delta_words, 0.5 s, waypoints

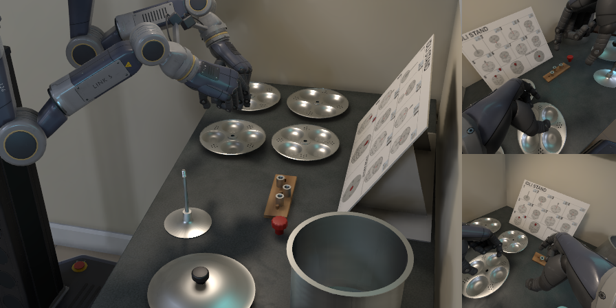R -28 684 1224, 13 92 38, 99 -8 -13, 48, tips 15 4 125, 16 89 126, 6 44 74, -10 40 66, -21 39 60. L -28 753 1358, -17 93 -31, -88 -1 47, 34, tips 15 -13 124, 16 -80 125, 6 -43 74, -10 -40 66, -21 -39 60. Base. Camera 884, -1 55 83, 100 3 0

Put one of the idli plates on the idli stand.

R left 17 down 110 away 62 tipnear 4 cw 9 tipleft 5 close 25t501519499i500480499m501500497r500500497l501501497 L right 33 down 52 away 99 tipaway 4 ccw 8 tipright 2 open 1t500500500i500500500m500500500l500500500 B500500500
